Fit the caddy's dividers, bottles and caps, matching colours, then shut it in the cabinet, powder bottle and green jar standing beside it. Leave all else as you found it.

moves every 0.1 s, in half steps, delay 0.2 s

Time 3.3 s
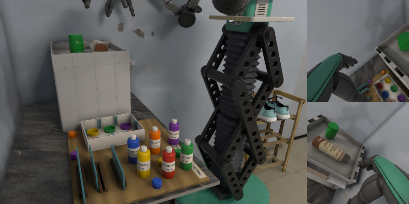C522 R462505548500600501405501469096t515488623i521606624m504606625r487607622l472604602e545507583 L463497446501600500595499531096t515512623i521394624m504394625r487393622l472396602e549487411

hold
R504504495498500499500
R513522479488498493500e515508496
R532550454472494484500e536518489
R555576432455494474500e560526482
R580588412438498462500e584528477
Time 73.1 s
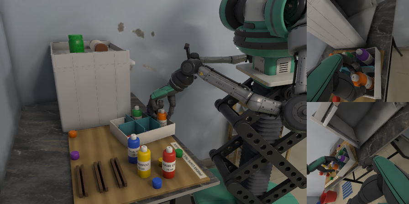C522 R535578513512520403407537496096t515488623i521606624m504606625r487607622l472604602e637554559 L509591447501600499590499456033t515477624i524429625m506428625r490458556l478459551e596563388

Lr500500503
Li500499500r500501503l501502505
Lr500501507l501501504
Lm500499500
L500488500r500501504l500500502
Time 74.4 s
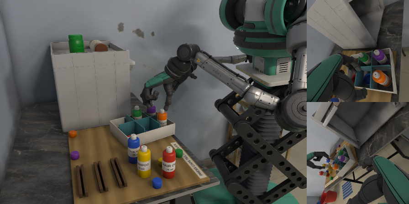C522 R535578513512520403407537496096t515488623i521606624m504606625r487607622l472604602e637554559 L503578436501600499590499456046t515483624i523423625m506422625r490460566l479460559e591559384

L454500411
L454500414
L456500415e484484488
L460500426
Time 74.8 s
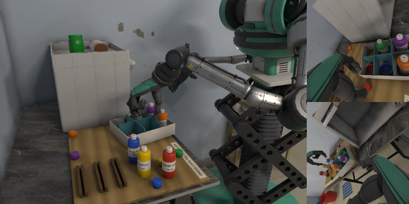C522 R535578513512520403407537496096t515488623i521606624m504606625r487607622l472604602e637554559 L493578417502600500590498456046t515483624i523423625m506422625r490460566l479461559e589555378

L470500443
L482500464
hold
hold
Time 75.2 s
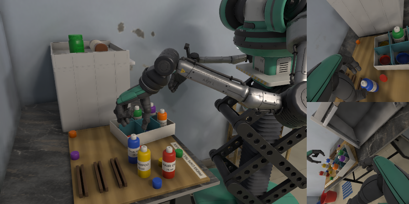C522 R535578513512520403407537496096t515488623i521606624m504606625r487607622l472604602e637554559 L486578403502600500590498456046t515483624i523423625m506422625r490460566l479461559e585552376

hold
hold
L500518500
L500536500
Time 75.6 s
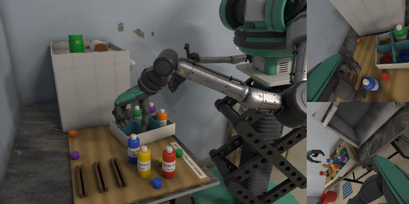C522 R535578513512520403407537496096t515488623i521606624m504606625r487607622l472604602e637554559 L485578402501600500590499456046t515483624i523423625m506422625r490460566l479461559e585551375

L500546500
L500546500
L502542501
L502536501
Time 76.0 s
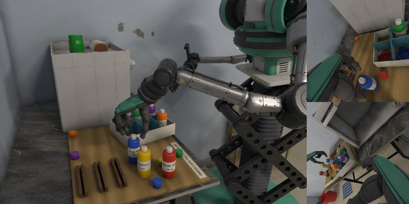C522 R535578513512520403407537496096t515488623i521606624m504606625r487607622l472604602e637554559 L485586402502600500590498456046t515483624i523423625m506422625r490460566l479461559e586552376

L500522500
hold
hold
Lt500497500i500502500m500502500
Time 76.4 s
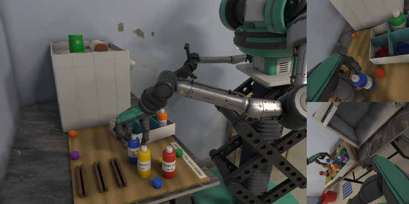C522 R535578513512520403407537496096t515488623i521606624m504606625r487607622l472604602e637554559 L485592402501600500590499456046t515483624i523423625m506422625r490460566l479461559e587554378

Lt500492500i500508500m500508500
Lt500488500i500512500m500512500
Lt500498500i500501500m500501500
Lt501492498i500502499m500501499r500500498l500500499
Lt502484496i499505498m500505498r500500497l500500497
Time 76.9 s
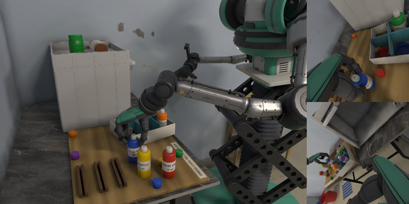C522 R535578513512520403407537496096t515488623i521606624m504606625r487607622l472604602e637554559 L485592402501600500590499456031t515477625i524431626m506431625r490460566l479461559e587554378

Lt502481495i499509498m500509497
Li499510498r500500497l501499497
Lt501482495i499512498m500510497r500500497
Ll501499498
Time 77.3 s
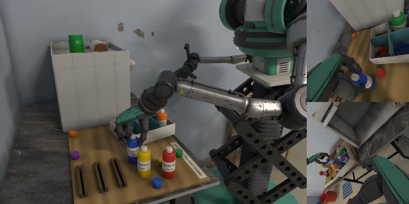C522 R535578513512520403407537496096t515488623i521606624m504606625r487607622l472604602e637554559 L485592402501600500590499456029t516473624i523430625m506430625r490460563l479461556e587554378

Lr500500497l500500498
L500496500t501481494l500500498
L500476500
L500450500r500499497l500499498
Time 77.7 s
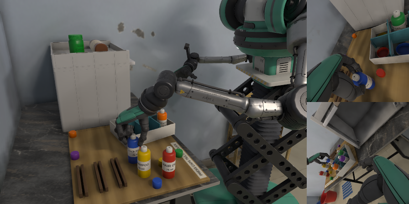C522 R535578513512520403407537496096t515488623i521606624m504606625r487607622l472604602e637554559 L485592402501600500590499456028t515474624i524431625m506431625r490460560l479460554e587554378

L502422504
L505410516
L513426547
L521456580t501481495r500498499
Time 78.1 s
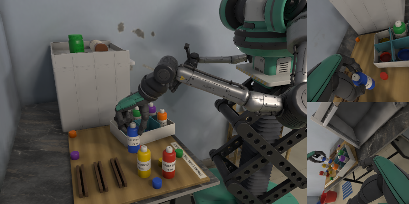C522 R535578513512520403407537496096t515488623i521606624m504606625r487607622l472604602e637554559 L485580403501600500590499456028t515474624i524431625m506430625r490459557l478459551e586552376

L526482599
L527494605
L528498603
L526500596
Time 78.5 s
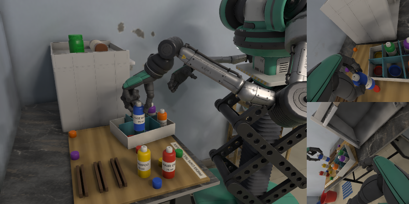C522 R535578513512520403407537496096t515488623i521606624m504606625r487607622l472604602e637554559 L490572419501600499590499456028t515474624i524431625m506431625r490457556l478459551e583552378

L521508573
L513516547
L505512521
L501504506
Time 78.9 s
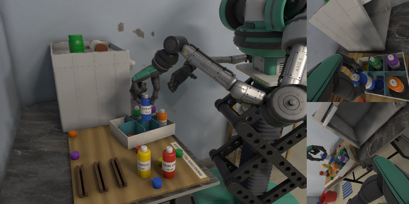C522 R535578513512520403407537496096t515488623i521606624m504606625r487607622l472604602e637554559 L494573437501600499590499456028t515474624i524431625m506431625r490457556l478459551e581556384

hold
hold
L501518498503500500500
L502540497504500501500
L505554496504500501500e532514504
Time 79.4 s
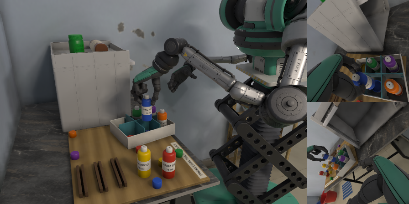C522 R535578513512520403407537496096t515488623i521606624m504606625r487607622l472604602e637554559 L495574439501600499590499456028t515474624i524431625m506431625r490457556l478459551e581557386

L502554497
L501544498
L500534500
L502528501
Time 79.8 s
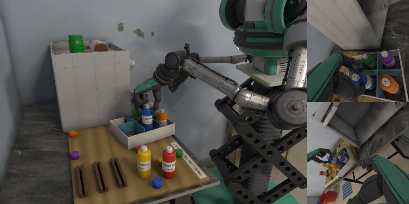C522 R535578513512520403407537496096t515488623i521606624m504606625r487607622l472604602e637554559 L495584438501600502590500456028t515474624i524431625m506431625r490457556l478459551e586559386

L502524501
L500514500
hold
hold
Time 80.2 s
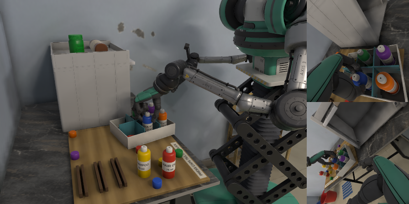C522 R535578513512520403407537496096t515488623i521606624m504606625r487607622l472604602e637554559 L495591438501600502590500456028t515474624i524431625m506431625r490457556l478459551e589560387

hold
Lt501490498i499505499m500505499
Lt500499500i500500501m500501500
Lt500501500i500499500m500499500
Lt500501500i500499500m500498500
Lt500501500i500498500m500498500
Lt500502500i500497500m500497500
Lt500504500i500496500m500497500
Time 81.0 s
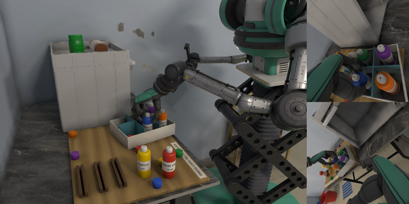C522 R535578513512520403407537496096t515488623i521606624m504606625r487607622l472604602e637554559 L495591439501600502590500456032t515476624i524429626m506429625r490457556l478459551e589560387

Lm500499500
Lm500499500r500502503l500501504
Lr500502506l500501503
Lr500501504l501502506
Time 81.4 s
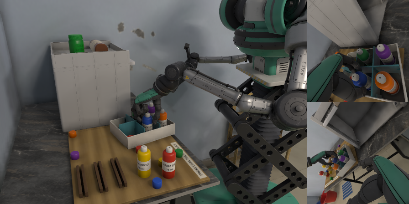C522 R535578513512520403407537496096t515488623i521606624m504606625r487607622l472604602e637554559 L495592438501600502590500456039t515480624i524425626m506426625r490457556l478459551e589560387

Lr500500502
L500488500r500500502l500501504
L500466500l500500502
L500446490t500503500i500498499m500497500r500500502
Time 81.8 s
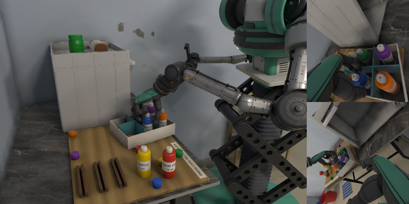C522 R535578513512520403407537496096t515488623i521606624m504606625r487607622l472604602e637554559 L495591438501600502590500456040t515480624i524425626m506425625r490459561l479461557e589560387

L499434474r500500502
L498446449r500500502
L495472419r500500502
L495494402498500499500
